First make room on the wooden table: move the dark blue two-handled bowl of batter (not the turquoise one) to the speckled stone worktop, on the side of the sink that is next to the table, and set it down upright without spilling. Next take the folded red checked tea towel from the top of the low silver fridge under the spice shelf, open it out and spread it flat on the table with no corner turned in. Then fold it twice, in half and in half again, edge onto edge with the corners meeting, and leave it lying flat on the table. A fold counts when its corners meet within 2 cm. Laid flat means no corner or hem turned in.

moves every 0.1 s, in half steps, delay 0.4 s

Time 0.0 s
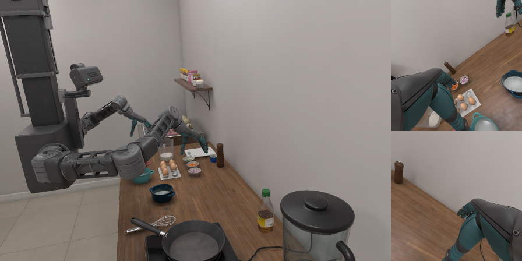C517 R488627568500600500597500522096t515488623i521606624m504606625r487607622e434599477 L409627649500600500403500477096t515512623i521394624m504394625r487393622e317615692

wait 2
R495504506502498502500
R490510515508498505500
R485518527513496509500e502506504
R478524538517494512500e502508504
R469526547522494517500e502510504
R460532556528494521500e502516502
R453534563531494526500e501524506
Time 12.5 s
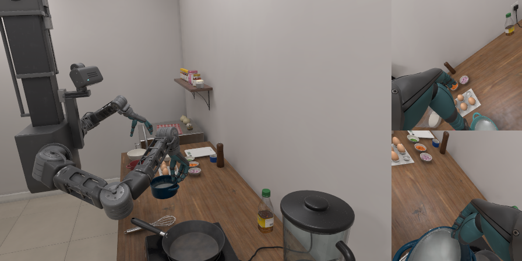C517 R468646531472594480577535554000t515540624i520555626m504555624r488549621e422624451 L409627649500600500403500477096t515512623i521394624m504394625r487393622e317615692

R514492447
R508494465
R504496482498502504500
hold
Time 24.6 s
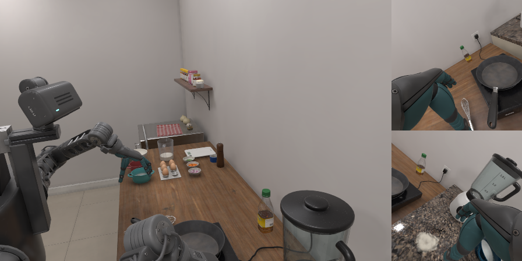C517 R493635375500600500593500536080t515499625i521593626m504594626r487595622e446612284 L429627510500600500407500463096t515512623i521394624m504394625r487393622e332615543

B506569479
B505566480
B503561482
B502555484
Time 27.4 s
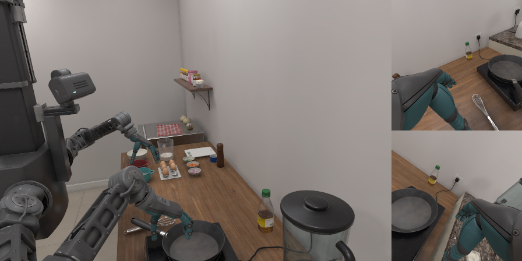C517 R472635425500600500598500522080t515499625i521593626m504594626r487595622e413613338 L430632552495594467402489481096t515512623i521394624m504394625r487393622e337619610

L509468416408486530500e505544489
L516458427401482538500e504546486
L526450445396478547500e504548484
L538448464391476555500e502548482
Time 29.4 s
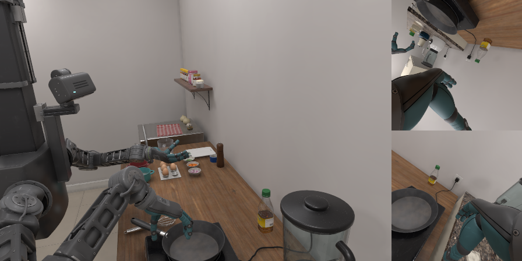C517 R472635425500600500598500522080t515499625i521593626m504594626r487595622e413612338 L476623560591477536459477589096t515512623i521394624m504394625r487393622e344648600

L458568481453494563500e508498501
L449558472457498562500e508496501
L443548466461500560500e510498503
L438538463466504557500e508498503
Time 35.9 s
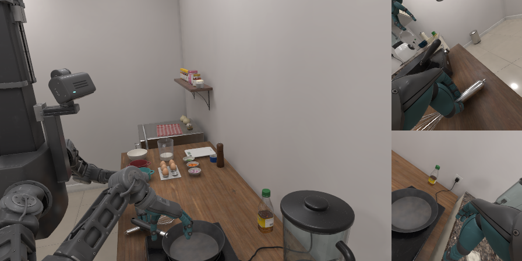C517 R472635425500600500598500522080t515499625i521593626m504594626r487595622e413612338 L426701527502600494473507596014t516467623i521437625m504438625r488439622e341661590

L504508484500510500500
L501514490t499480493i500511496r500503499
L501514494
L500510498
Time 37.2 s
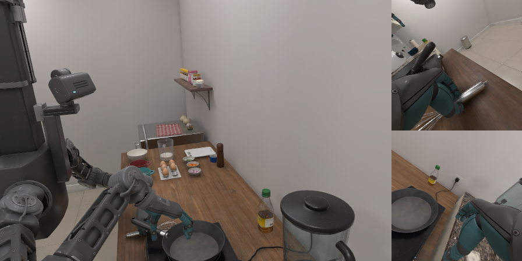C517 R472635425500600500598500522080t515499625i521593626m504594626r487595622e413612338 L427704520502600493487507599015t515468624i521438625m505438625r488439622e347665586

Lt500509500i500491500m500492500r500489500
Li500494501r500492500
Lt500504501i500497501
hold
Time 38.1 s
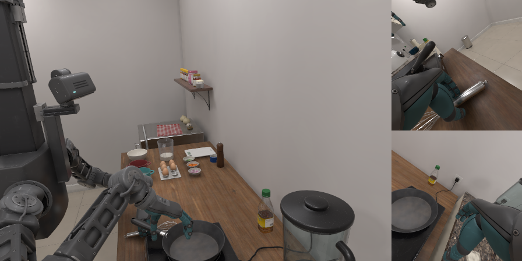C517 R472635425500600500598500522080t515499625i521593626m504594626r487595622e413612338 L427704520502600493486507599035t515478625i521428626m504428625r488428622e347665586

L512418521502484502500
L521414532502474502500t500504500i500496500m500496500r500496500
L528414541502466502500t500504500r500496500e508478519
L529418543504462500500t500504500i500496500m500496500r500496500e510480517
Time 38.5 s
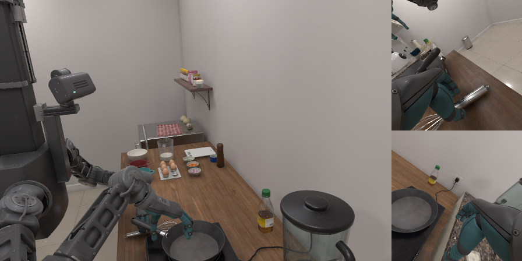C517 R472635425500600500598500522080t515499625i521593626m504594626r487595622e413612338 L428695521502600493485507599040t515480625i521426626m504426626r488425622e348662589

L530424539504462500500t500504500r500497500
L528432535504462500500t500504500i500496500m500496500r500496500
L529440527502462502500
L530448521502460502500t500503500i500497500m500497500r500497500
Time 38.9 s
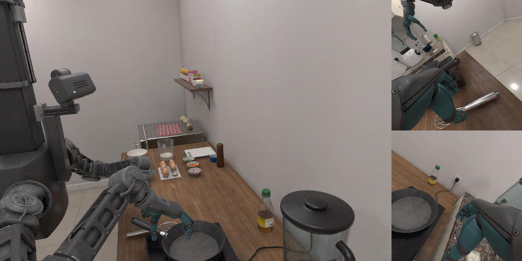C517 R472635425500600500598500522080t515499625i521593626m504594626r487595622e413612338 L431679527502600495469506595048t515484625i521422626m504422626r488421622e350658592

L529458513502460502500
L527464509502462500500t500503500i500498500m500498500r500498500
L525468507500462500500
L525468507500462500500t500502500i500498500m500498500r500498500
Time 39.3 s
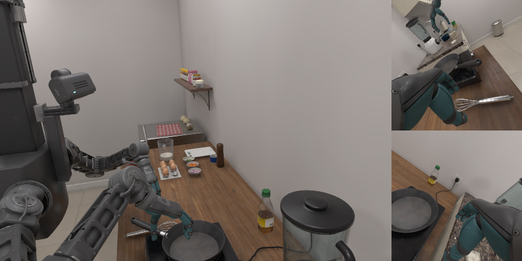C517 R472635425500600500598500522080t515499625i521593626m504594626r487595622e413612338 L437665534502600497444503583056t515489625i521418626m504418626r487417622e353655595

L525468507502462500500
L525468507502460500500t500502500i500497500m500497500r500498500
L525468507502460502500r500498500
L525468507500462502500t500503500i500498500m500498500r500498500
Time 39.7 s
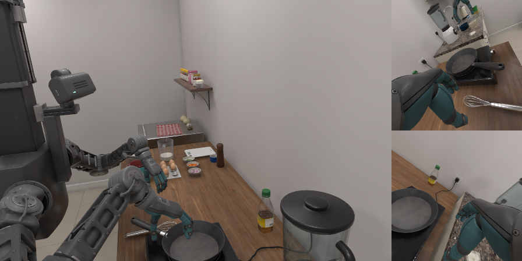C517 R472635425500600500598500522080t515499625i521593626m504594626r487595622e413613338 L443656537501600498421502562062t515492625i521415626m504415626r487414622e360653595

L525470507500464500500
L523472507502468500500i500499500m500499500r500498500
L516480504502476500500
L512486503500484500500
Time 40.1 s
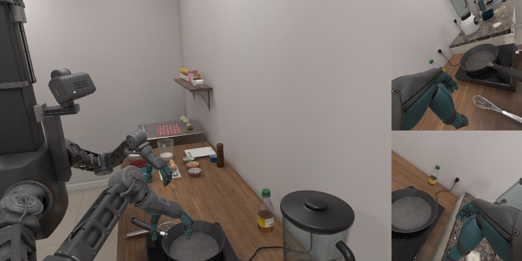C517 R472635425500600500598500522080t515499625i521593626m504594626r487595622e413613338 L448649538501600500407501538067t515494625i521412626m504412626r487412622e368651594

hold
hold
L500500500
hold
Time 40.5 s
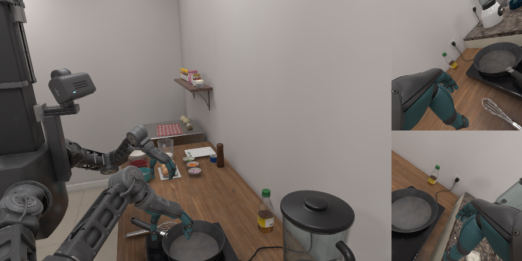C517 R472635425500600500598500522080t515499625i521593626m504594626r487595622e413613338 L452644539500600500402500519069t515495625i521411626m504411626r487410622e373650593

hold
B500501500
B500505500
B500509500
B500513500
B500517500
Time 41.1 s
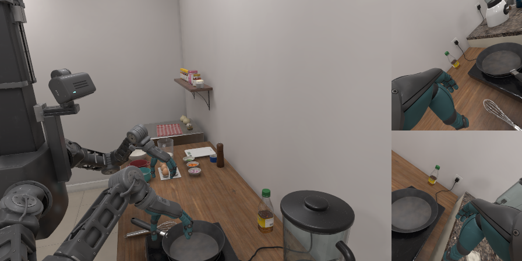C517 R472635425500600500598500522080t515499625i521593626m504594626r487595622e413613339 L453644540500600500401500516069t515495625i521411626m504411626r487410622e374650593

B499521500
B499525500
B500529500
B500533500
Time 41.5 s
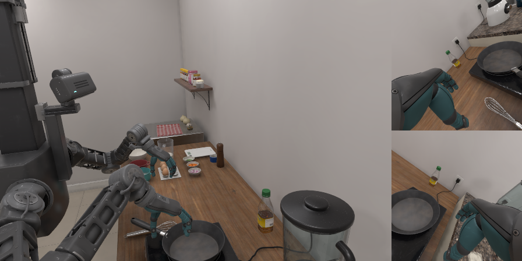C517 R471635429500600500598500522080t515499625i521593626m504594626r487595622e412612343 L452644544500600500401500516069t515495625i521411626m504411626r487410622e373650597

B500536500
B500539500
B499542500
B499546500
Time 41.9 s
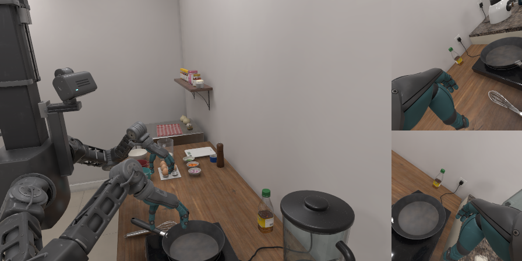C517 R468635441500600500598500522080t515499625i521593626m504594626r487595622e409612354 L449644556500600500401500516069t515495625i521411626m504411626r487410622e371650609

B500549500
B500552500
B499555500
B499558500
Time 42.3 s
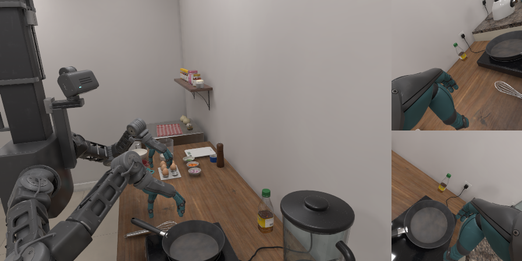C517 R464635457500600500598500522080t515499625i521593626m504594626r487595622e405612371 L445644572500600500401500516069t515495625i521411626m504411626r487410622e367650625

B499561500
B499563500
B500566500
B500568500
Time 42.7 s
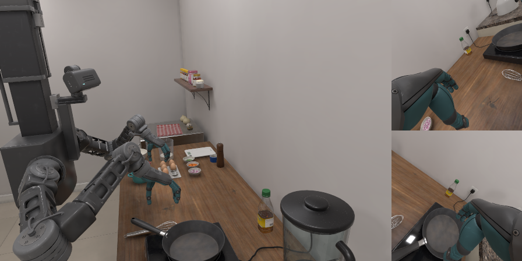C517 R459635479500600500598500522080t515499625i521593626m504594626r487595622e400613393 L440644594500600500401500516069t515495625i521411626m504411626r487410622e361650647

B499570500
B499572500
B499573500
B499575500
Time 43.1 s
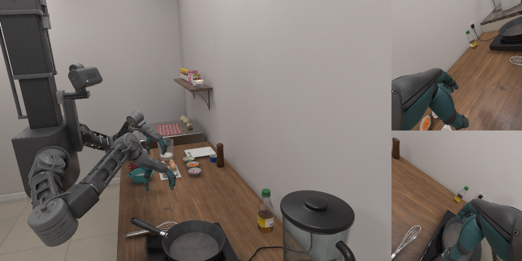C517 R453635505500600500598500522080t515499625i521593626m504594626r487595622e394613419 L434644620500600500401500516069t515495625i521411626m504411626r487410622e355650673

B499576501
B499578500
B499579500
B500580500
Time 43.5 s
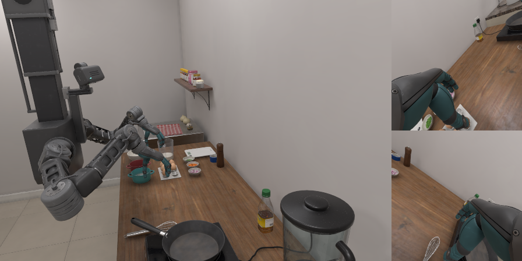C517 R446635531500600500598500522080t515499625i521593626m504594626r487595622e388613441 L427644646500600500401500516069t515495625i521411626m504411626r487410622e350650695

B500580500
B499580500
B498580500
B499581500
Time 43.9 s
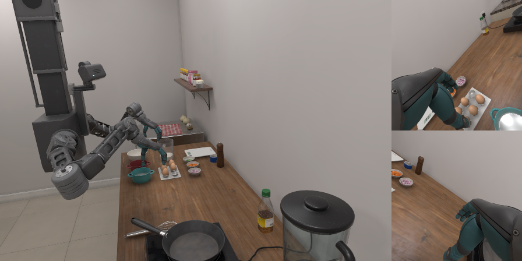C517 R438635566500600500598500522080t515499625i521593626m504594626r487595622e379613480 L419644681500600500401500516069t515495625i521411626m504411626r487410622e340650734

B500581500
B499580500
B499580500
B499579500
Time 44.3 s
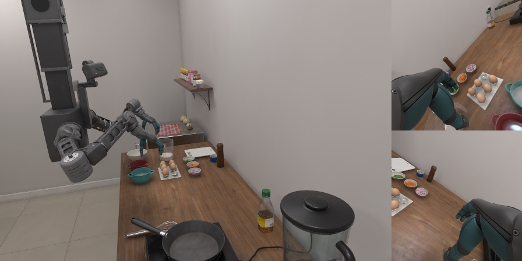C517 R430635598500600500598500522080t515499625i521593626m504594626r487595622e371613512 L411644713500600500401500516069t515495625i521411626m504411626r487410622e332650766

B499578500
B499577500
B500576500
B500574500
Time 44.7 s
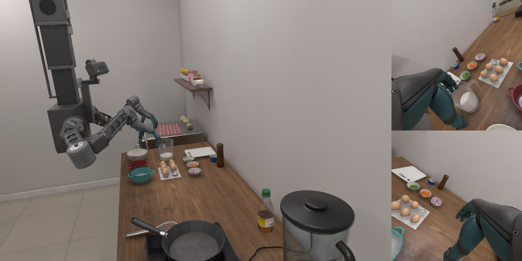C517 R422635631500600500598500522080t515499625i521593626m504594626r487595622e363613544 L403644745500600500401500516069t515495625i521411626m504411626r487410622e325650798

B499572501
B499571501
B499569500
B499567500
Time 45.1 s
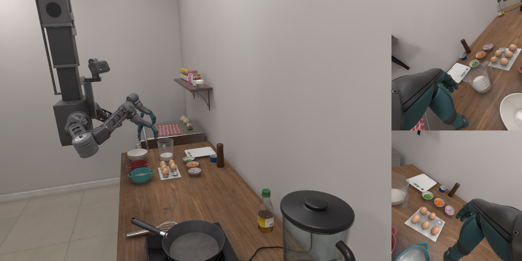C517 R415635661500600500598500522080t515499625i521593626m504594626r487595622e356613575 L396644776500600500401500516069t515495625i521411626m504411626r487410622e318650829

B500564500
B500561500
B499559500
B499557500
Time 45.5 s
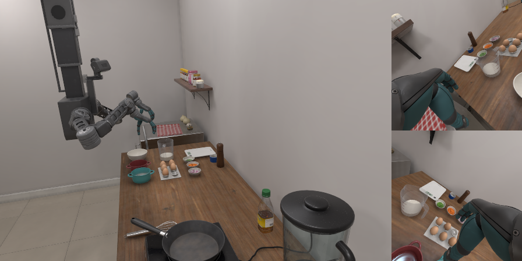C517 R409635686500600500598500522080t515499625i521593626m504594626r487595622e351613596 L390644801500600500401500516069t515495625i521411626m504411626r487410622e312650850

B500554500
B500550500
B500547500
B499544500
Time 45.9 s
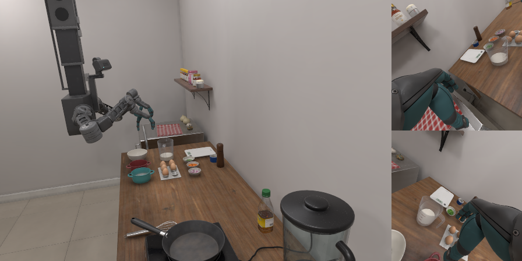C517 R402635713500600500598500522080t515499625i521593626m504594626r487595622e344613627 L383644828500600500401500516069t515495625i521411626m504411626r487410622e305650881

B499541500
B500537500
B500533500
B500530500
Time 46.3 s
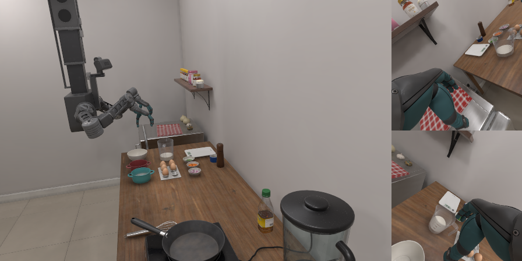C517 R398635732500600500598500522080t515499625i521593626m504594626r487595622e339613646 L379644847500600500401500516069t515495625i521411626m504411626r487410622e300650900

B500527500
B500523500
B499518500
B500514500
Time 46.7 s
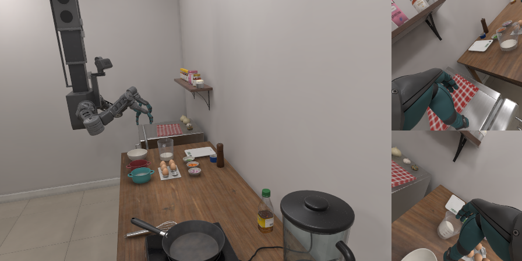C517 R395635746500600500598500522080t515499625i521593626m504594626r487595622e336613660 L375644861500600500401500516069t515495625i521411626m504411626r487410622e297650914

B500511500
B500507500
hold
hold
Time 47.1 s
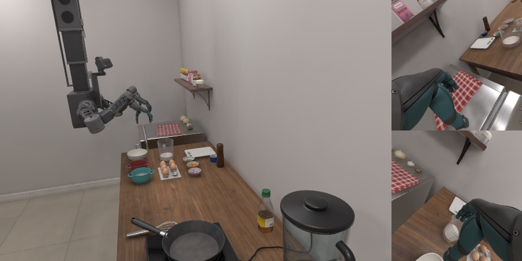C517 R393635754500600500598500522080t515499625i521593626m504594626r487595622e334613666 L374644869500600500401500516069t515496625i521411626m504411626r487410622e295650920

hold
hold
hold
hold
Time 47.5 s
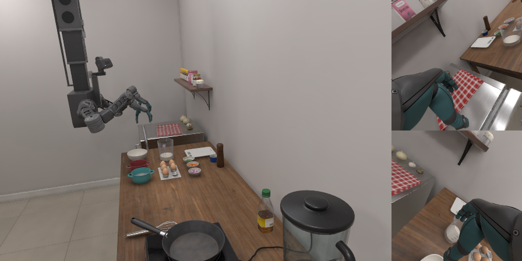C517 R392635756500600500598500522080t515499625i521593626m504594626r487595622e334613669 L373644871500600500401500516069t515496625i521411626m504411626r487410622e295650924

hold
Li499499500
Lt500504500i498495500m500509498r500506499
Lt500509500i496489500m500531483r500525492
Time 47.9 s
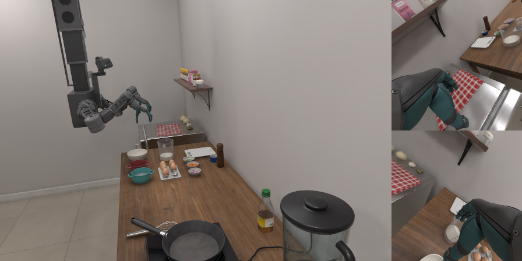C517 R392635756500600500598500522080t515499625i521593626m504594626r487595622e334613669 L373644871500600500401500516069t515495625i521411626m504411626r487410622e295650923

Lt500514499i495487499m501540464r502545471
Lt500512498i496490497m502531455r503541455
Lr503521456
Lr501506477
Lm500501495
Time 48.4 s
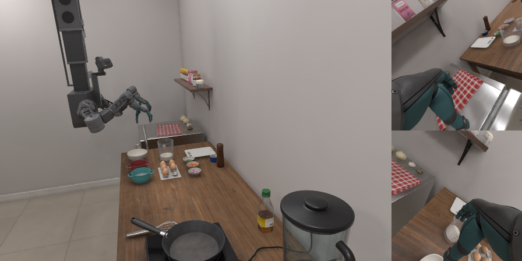C517 R392635756500600500598500522080t515499625i521593626m504594626r487595622e334613669 L373644871500600500401500516069t515502625i518402626m504434615r487428617e295650923

Lr500500496
hold
hold
hold
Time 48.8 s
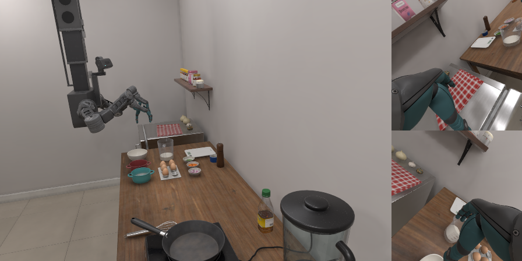C517 R392635756500600500598500522080t515499625i521593626m504594626r487595622e334613669 L373644871500600500401500516069t515512623i515399625m506456576r490461570e295650923

hold
Ri500502500m500499500
Rt500497500i498504500m500486497r500493499
Rt500493499i496508499m500466484r500469492
Rt500490499i495509498m501455463r502451470
Rt500492499i496507498m502468457r502458453
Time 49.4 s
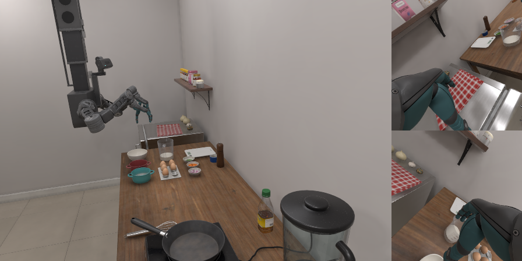C517 R392635756500600500598500522080t515499625i521593626m504594626r487595622e334613669 L373644871500600500401500516069t515512623i515399625m506456574r490460566e295650923

Rt500495499m502485471r503479456
Rm501496489
Rm500499494
Rr500500497
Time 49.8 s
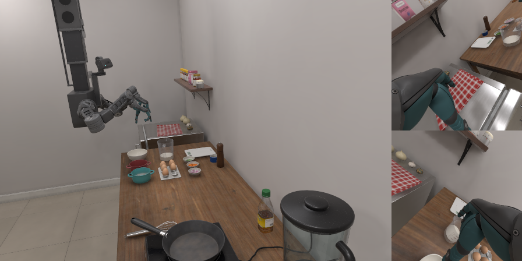C517 R392635756500600500598500522072t515489623i516604624m505547590r489545592e334613669 L373644871500600500401500516069t515512623i515399625m506456574r490460566e295650923

hold
hold
hold
R506508517t500504501i500496501 L513512491500496500500t500496501i500499500
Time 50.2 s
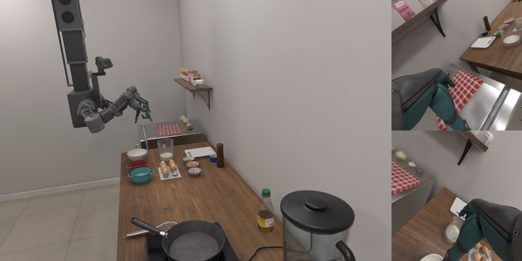C517 R392635756500600500598500522072t515488623i515606624m506544575r490540567e334613669 L373644871500600500401500516069t515512623i515399625m506456574r490460566e295650923

R514516536t500508502i500492502m500500499r500500499 L528524481500492500500t501490501i500505500
R524526559t500503501i500497501r500499500 L548542467500486500500i500510500
R532532574t500512500i500488500 L561552458500482500500t500488501i500512500
R539544585t500511500i500488500 L568564451500480500500t500487500i500511500
R545552585500502500500t500510500i500489500 L572566448500480500500t500487500i500512500
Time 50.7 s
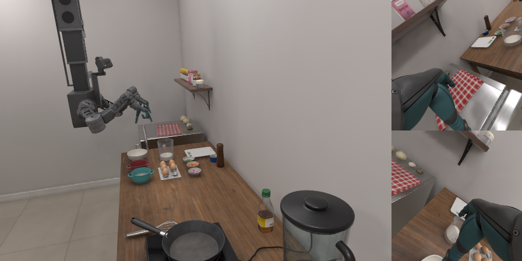C517 R393636758500600500598500522068t515490624i515603625m506544575r490540566e335613670 L375645870500600500401500514067t515510624i515399625m506456574r490460566e295650923

R552560580500504500500t500509500i500489500r500501500 L574568446500480500500t500489500i500512500
R556564575500506498500t500511500i500489500 L574568448500480498500t500489500i500511500
R555564564500506498500t500510500i500490500 L570562451500482498500t500490500i500505500
R550560554500506500500t500509500i500489500 L559556458500484498500t500491500i500505500
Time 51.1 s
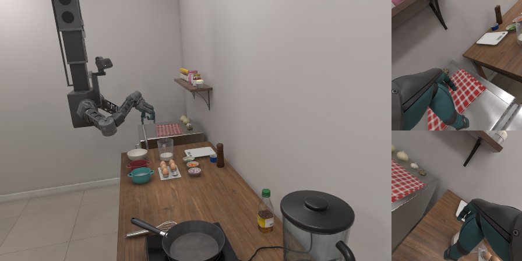C517 R401645775500600500598500521047t515504625i515588625m506544574r490540566e352625687 L389658860499600500400499500041t515492624i515416626m506456574r490460566e306655912

R540546539t500509500i500495500m500500501e520514540 L546542469500488498500t500498500i500505500
R527530525500502498500t500509500i500494500 L530528479t500497500i500505500
R513514511t501508498i501488497m500500499r500500499 L515514490500496500500t500497499i500504499
Rt500503500i500497500m501500500r500499500 Lt501485497i501514497m500500498r500499498
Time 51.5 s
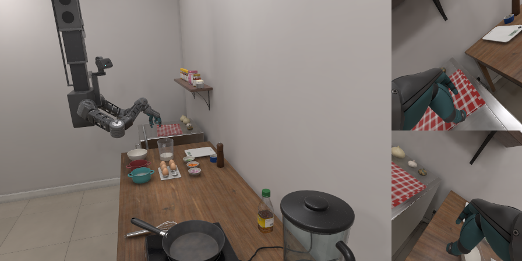C517 R411656788500600500598500518031t515514625i515577626m506544574r490541566e359632698 L402670851499600500401499488025t515481624i515425626m506456574r490460566e312658903

R500500502500500500500t501510498i501491498m500500499r500500499 Lt500496499i500505499m501500500r500499500
Rt499498500i499503501m500500501r500500501 Lt500490498i501511498m500500498r500500498
Rt499498500i499504500r500500501 Lt499507502i499493502m500500501r500500501
R500500498t499495501i499506501r500500501 L500502500
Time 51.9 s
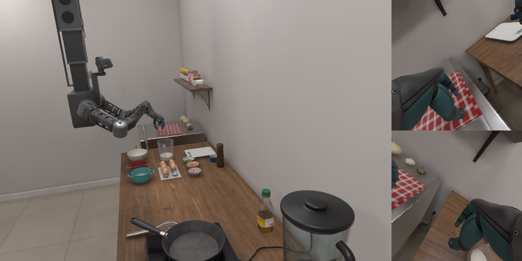C517 R416662793500600500599500516014t515525624i516565624m506544573r490540566e362634704 L408675847499600500401500483013t516473624i516434625m506457573r490460566e317659896

L504516498500502500500m500500502
Rr500500499 L508534499500504500500
L510550497500506500500
L510558497
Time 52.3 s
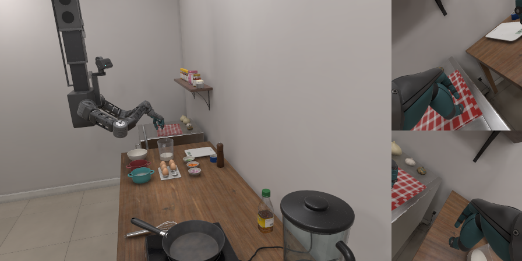C517 R416662793500600500599500516015t515525624i515568625m506544574r490540567e362634705 L408675847500600500401500483010t515471624i516436625m506457573r490460565e316659896

L508550499500504500500
L506536501
L502528500
L500524500
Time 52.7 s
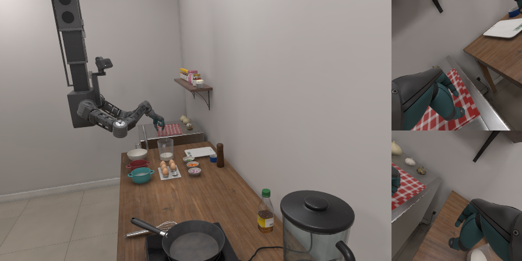C517 R416662793500600500599500516018t515524625i515569625m506544574r490540566e362634704 L410684847499600500401499486017t515476625i515431626m506457574r490459566e315661896

L500514498
L500504500
hold
L500502500
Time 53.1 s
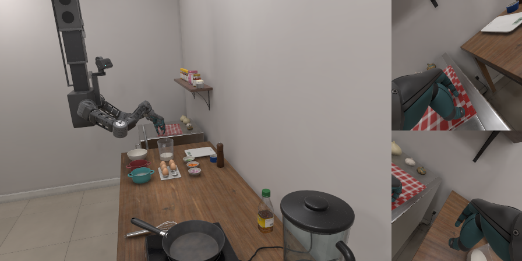C517 R416662793500600500599500516018t515524625i515569625m506544574r490540566e362634704 L410691847499600500401499487017t515476625i515431626m506457574r490459566e313663895

Li500499499
Lt501499499
hold
Li500498500
L500500500t500499500
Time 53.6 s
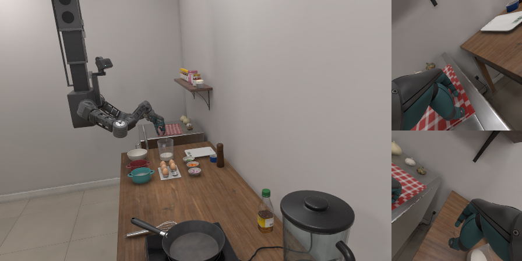C517 R416662793500600500599500516018t515524625i515569625m506544574r490540566e362634704 L410691847500600500401500487017t515476625i515432626m506457574r490459566e313663895

Lt501493499i501506499m500500498r500500499
Lt501485497i501514497m500500497r500500497
Lt501480494i502519494m500500497
Lt501488497i502511497m500500497r500500497
Lt499514504i498487504m500500502r500500503
